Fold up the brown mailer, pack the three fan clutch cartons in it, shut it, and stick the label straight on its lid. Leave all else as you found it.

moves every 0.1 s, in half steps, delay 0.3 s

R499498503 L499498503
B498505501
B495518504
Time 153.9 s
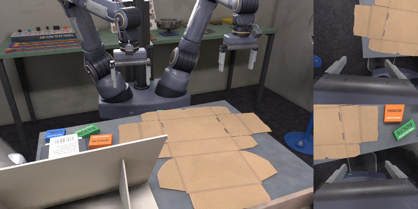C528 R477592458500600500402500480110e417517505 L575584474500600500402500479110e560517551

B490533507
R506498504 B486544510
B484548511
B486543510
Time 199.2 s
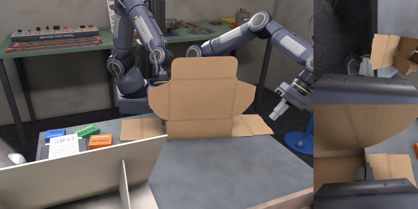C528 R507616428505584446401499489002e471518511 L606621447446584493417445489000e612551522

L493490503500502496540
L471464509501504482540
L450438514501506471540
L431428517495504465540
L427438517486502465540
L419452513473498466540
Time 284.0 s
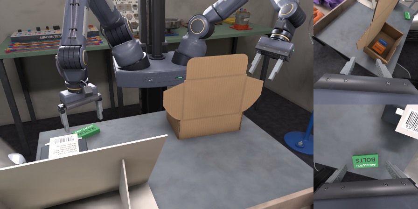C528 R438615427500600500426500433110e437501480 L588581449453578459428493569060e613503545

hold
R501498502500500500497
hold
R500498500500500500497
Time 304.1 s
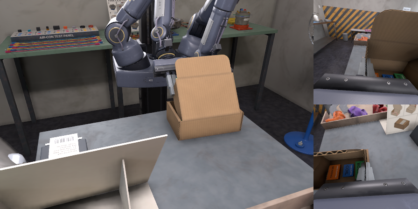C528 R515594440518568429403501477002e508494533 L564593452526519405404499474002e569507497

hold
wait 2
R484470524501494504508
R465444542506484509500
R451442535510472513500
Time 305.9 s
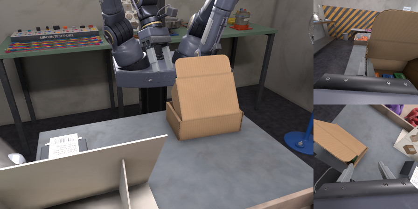C528 R507569437526591467450483415071e446480511 L564593452526520405404500474002e569506498

R577484510515452526500
R594498525512456523500
R601506530511460522500
R592520530509466518500
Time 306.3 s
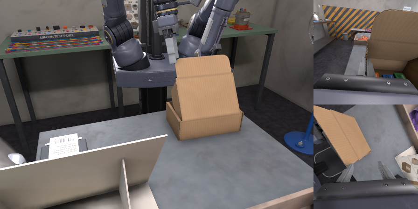C528 R516560433516598487490489401071e454485499 L564593452526520405404500473002e569506498

R582536527509470516500
R550538527506480510500
R515528531
R495522530
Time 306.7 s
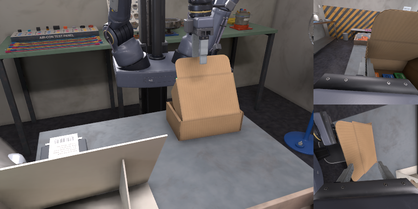C528 R536563438503600498518498402071e472492490 L564593452526520405404500473002e569506498

R490526530
R493534525
R495538519
R495540515
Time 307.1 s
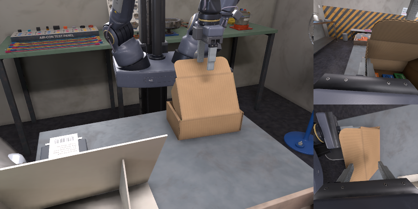C528 R539569443500600500524500403070e478494489 L564593452526519405404499474002e569507497

R497540510
R498532505
hold
hold
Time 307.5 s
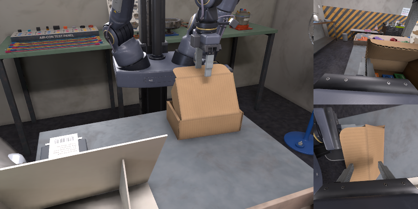C528 R539575446500600500524500403070e477494490 L564593452525519405403499474002e569507497

hold
L500498500502498499520
hold
hold
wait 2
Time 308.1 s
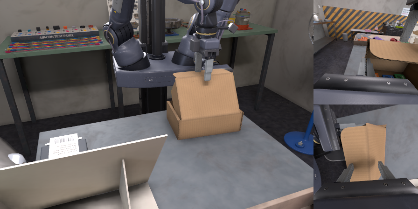C528 R539578447500600500524500403070e477495489 L564593452526519405404499474002e569507497

hold
hold
hold
hold
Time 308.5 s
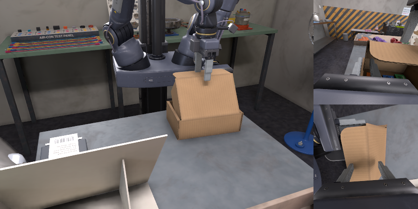C528 R539579447500600501524501403071e477495489 L565593452526519405404499473022e569507498

hold
L499500503
hold
L499500503
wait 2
L499492539503496507528
L501486573508492514500
L520488565518484529500
L539496534526474543500
L550500517530468553500
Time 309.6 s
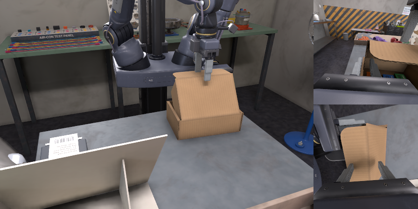C528 R539579447500600501524501403071e477495489 L564593454527521406404498472022e569506498

L545502514533468554532
L535506507532470552500
L523508499533470554500
L511514491531472550500
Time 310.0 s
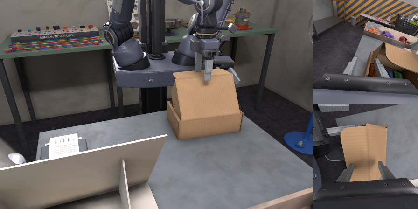C528 R539579447500600501525501403071e477495489 L571592463533543416413479455050e578493516

L502514484528474549500
L498514484524478544500
L496508484521480537500
L496508484519482531500e510506492
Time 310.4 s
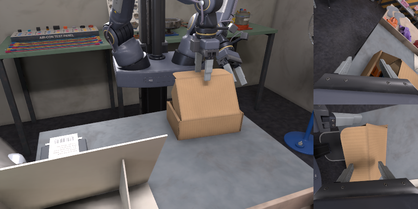C528 R539579447500600501525501403071e477495489 L577594463528571435436463432080e581485536

L494510485519482531500e540520488
L496514484522478539500e568534486
L493512483526476543500e574544481
L492512480528474549500
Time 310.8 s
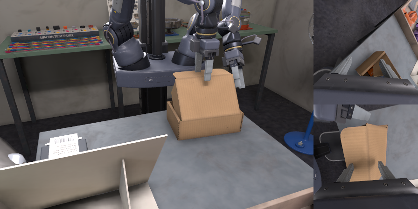C528 R539579447500600501525501403071e478495489 L577596459515586451458460418080e581484536

L488512477530472553500
L488512475531470554500e582576467
L483512474533470554500e587592469
L474518478533470554500e584606468
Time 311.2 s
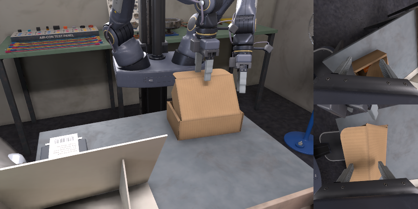C528 R539579447500600501525501403071e477495489 L576599455495594468484467407080e594492532

L461524483529472551500e570608472
L468524491518480534500e549582482
L484520498507492512500e525548492
L494516502e513526495
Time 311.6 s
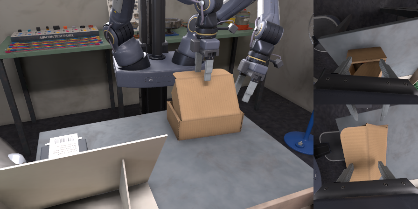C528 R539579447500600501525501403071e477495489 L573602449464592485514489402080e611510526

L497516503e511522496
R496500500 L498516501e509520496
L499522503e509524494
L499524503
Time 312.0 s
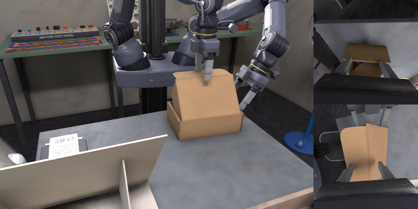C528 R539579447500600501524501403071e477495489 L569606448451587489523500403080e618522523

hold
hold
R496514506
R494528513498502501500
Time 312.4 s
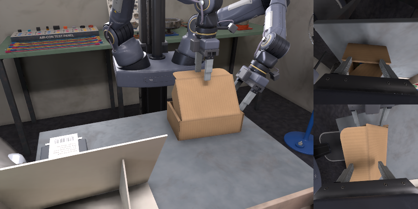C528 R539579447500600500524500403071e477494489 L569606448450586488523500403080e620525524

R494538511
R495536504
R497534499493500499500
R500532494485500495500
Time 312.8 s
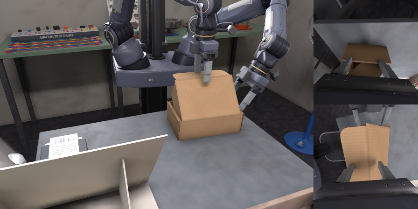C528 R538581449500600501524501403071e478495489 L569606448450586488523500403080e620525524

R499528492483500494500
R500526489483500496500
R501524487488500498500
R501522487493500499500
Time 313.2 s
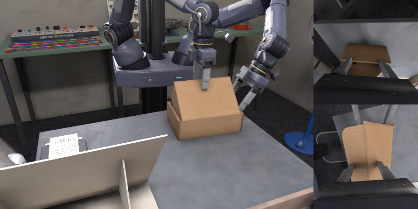C528 R538588450501600497523497403071e478495489 L569606448450586488523500403080e620526524

R502520484
R501520482500500500500
R503518480504500500500
R503518480504500500500
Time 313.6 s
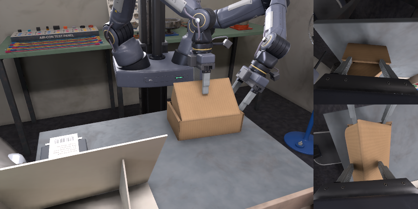C528 R538593448503599489523489403071e479495490 L569606448450586488523500403080e620526524

R500518489495500498500
R497520499483500496500
R498520505476500495500
R497522503476500495500
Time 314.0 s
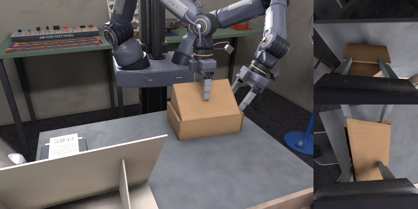C528 R539596445502600492524492403071e481498486 L569606448450586488523500403080e620525524

R497522503476500495497
R497522503476500495509e532486541
R497514503486500497500
R498506501
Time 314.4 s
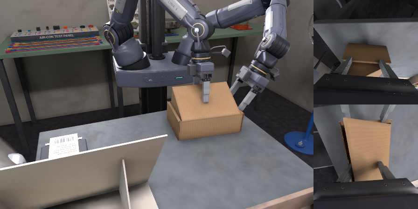C528 R539600445505598481523481405071e483496490 L569606448450586488523500403080e620526524

hold
hold
hold
hold
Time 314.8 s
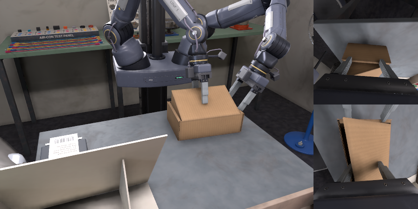C528 R539603446508595468522467408070e487494496 L569606448450586488523500403080e620525524

R497500508515500505520
R495500515531500507500
R494496517541500510500
R492494523541500510500
R494502522535500507500
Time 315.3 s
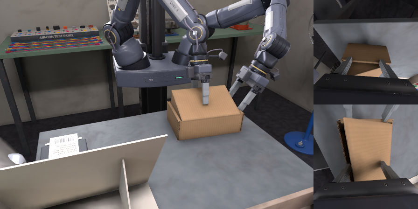C528 R539603446506596474522473406090e486494495 L569606448450586488523500403080e620525524

R496510517529500508500
R498512512526498507500
R499512509524498505500
R500514506
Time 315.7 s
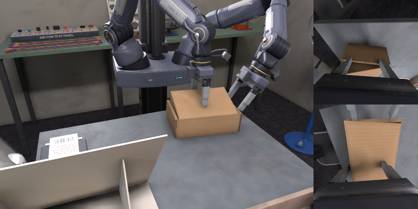C528 R538602449501600495523495403091e482499486 L569607448449586490523502403080e620526523

R500516506507500501500
R500512504
hold
R500506504504498500500
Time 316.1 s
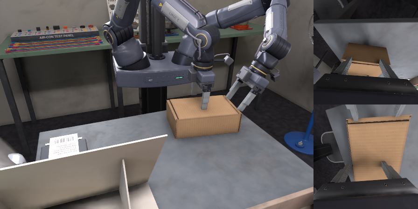C528 R538605449498600508523508403090e483504481 L569607448449586490523502403080e620526523

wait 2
R484466504502498499460
R466432501497498499460 L501516502
R438432484484498493460 L500488500e501494508
R414468468473498492460 L497456499496500489460e496480510
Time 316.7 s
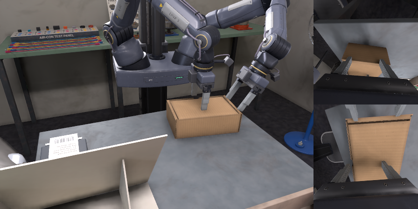C528 R538605449498600508523509403090e484504481 L569607448449586490523503403080e620526523

R398490457465498488466 L483436490496502480460
R396498456461498488500 L471440482497504471460
R392504453461498488500 L465456477498504468500
R397504453461498488500 L468466479500504472500
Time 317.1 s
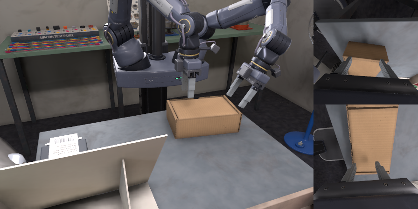C528 R527595446501600498524498403054e472495487 L569604448451587490523502403080e620525524

R400504454461498490500 L474476483502502478460
R403502457461496490500 L479482485500502483460
R408500459463496489500 L488490492500500489460
R417500465466498490500
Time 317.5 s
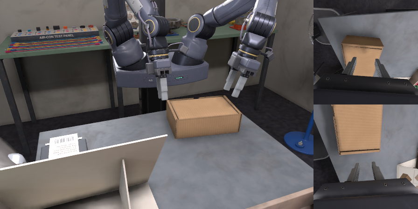C528 R503595435511594468524466409035e458487495 L563593443471595490519496402045e610515519

R417502465468498489500e572498512
R411498461463498489500e571512489
R400496454459498489500e546526460 L501500502
R394494452457498489500e518538437
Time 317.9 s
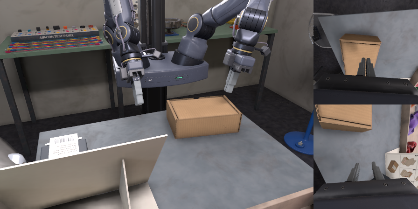C528 R484596427519582446522443421035e457484501 L560591441477597491519495402000e605512516

R393496455459498489500e489548420
R394498457461498488500
R400504461462498487500
R403516462465498488500
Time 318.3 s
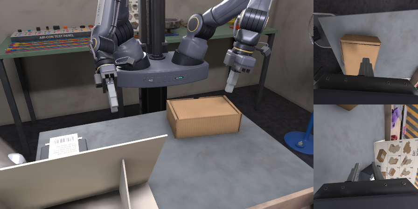C528 R464596418526563426518422440035e466488495 L561591441477597491519495402000e605512516

R409528466468498491500
R417536471475498493500
R433536478483500494500
R448530484488500496500e467566461
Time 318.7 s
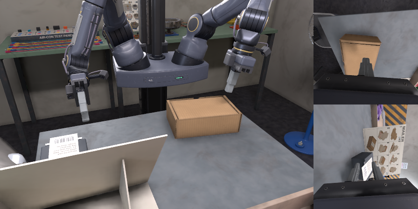C528 R443598409531540414512408462035e456501477 L561591441477597491519495402000e605512516

R471518492490500497500
hold
hold
hold
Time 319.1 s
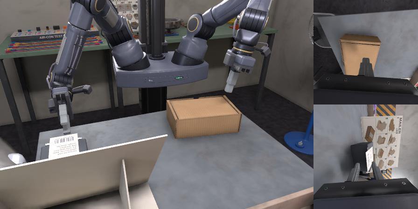C528 R430605405533529410509404473035e446517465 L561591441477597491519495402000e606512516

R501498502
hold
R503498501
hold
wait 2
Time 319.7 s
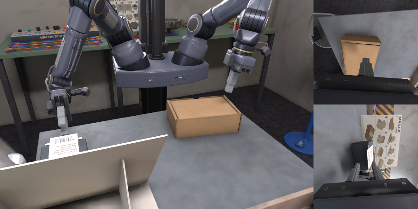C528 R430606405533527410509404474035e445520464 L561591441477597491519495402000e605512516

R506494483
R512490465498500501500
R516492455496500501500
R514496460
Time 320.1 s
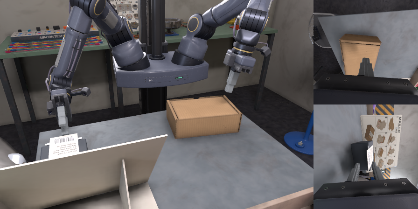C528 R430606404533527410509404474035e445519464 L561591441477597491519495402000e605512516

R511498468
R510498477
R506498487
R503498497
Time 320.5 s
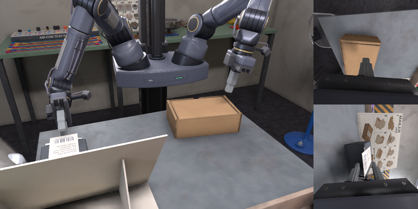C528 R433604395533526409509403476035e447520464 L561591441477597491519495402000e605512516

hold
R501498502500500500465
hold
hold
hold
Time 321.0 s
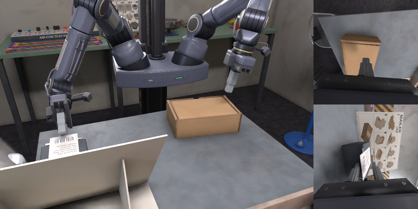C528 R434605393533526409509404475035e448520463 L561591441477597491519495402000e605512516

hold
R499498503
hold
hold
hold
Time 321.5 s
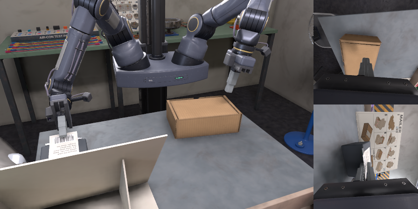C528 R434605393533526409509404475000e448520463 L561591441477597491519495402000e605512516

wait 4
R498498505
hold
hold
R497492508
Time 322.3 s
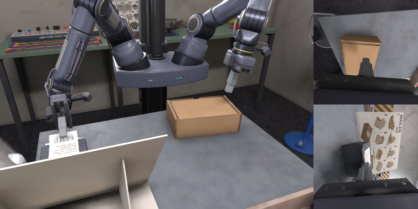C528 R434604393533526409509404475000e448520463 L561591441477597491519495402000e605512516

R495480515
R493448526
R497422536500500500500
R522420545502502499500
